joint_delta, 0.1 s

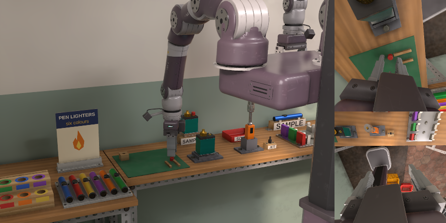R joints 15 5 27 131 0 16 -15, 294 -252 1126, 0 0 -100, 0 -100 0, 94. L joints -10 76 22 64 1 18 -120, 480 114 840, 0 0 -100, -77 64 0, 32. Torso joints 904. Base. Camera -730 900 1408, 81 -51 -28, -54 -84 0

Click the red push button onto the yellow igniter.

L498514498489485498517500 B500500500
